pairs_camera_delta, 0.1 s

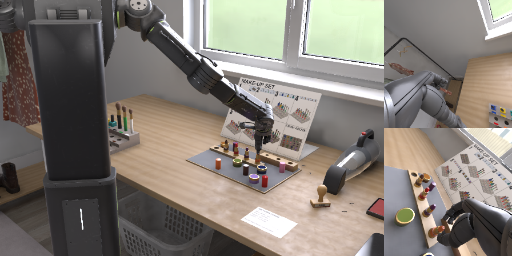R 265 85 1629, 0 93 36, 18 -36 92, 28, tips 13 19 105, 20 59 105, 5 60 105, -8 33 55, -18 33 50. L -489 -512 1763, 0 93 36, 13 36 -93, 81, tips 13 10 103, 18 -89 104, 3 -90 105, -11 -90 102, -24 -88 86. Base. Camera 1511, 0 -93 -36

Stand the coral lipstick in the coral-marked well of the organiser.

R: position x=+0 y=+22 z=+9 rotation rx=-0.1 ry=+0.3 rz=+0.0 thumb thumb_x=+0 thumb_y=+0 thumb_z=-1 middle middle_x=+0 middle_y=+1 middle_z=+0 ring ring_x=+0 ring_y=+0 ring_z=+0 little little_x=+0 little_y=+0 little_z=+0 | L: position x=+0 y=+0 z=+0 rotation rx=-0.1 ry=+0.0 rz=+0.0 | base forward=+0 left=+0 turn_left=+0.0
